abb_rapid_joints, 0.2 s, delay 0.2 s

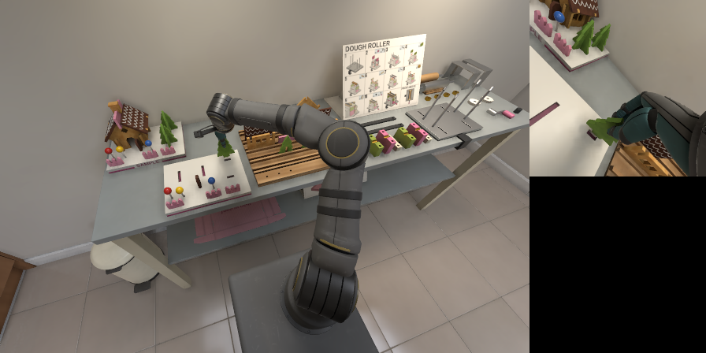R joints 38 51 77 90 -77 60 53, 575 104 959, -9 -2 -100, 100 0 -9, 0, tips 13 34 104, 18 45 105, 3 45 105. Torso joints 507. Base. Head -18 52. Camera 11 136 1472, 59 -19 -79, -31 -95 0
MoveAbsJ [37.9,51.4,77.4,89.7,-76.6,59.5,53.0], vmax, fine, tool0;
g_MoveTo 0.0;
Set_thumb [12.5,34.2,103.5];
Set_index [18.4,44.6,104.6];
Set_middle [3.4,44.9,104.8];
Set_torso [507.0];
Set_base [0.0,0.0,0.0];
Set_head [-18.0,52.0];

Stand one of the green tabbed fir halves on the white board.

MoveAbsJ [37.5,52.0,76.5,89.7,-76.9,59.0,53.2], vmax, fine, tool0;
Set_thumb [13.9,44.8,99.5];
Set_index [17.4,37.5,101.6];
Set_middle [3.7,40.7,102.7];
Set_base [0.1,0.1,0.0];
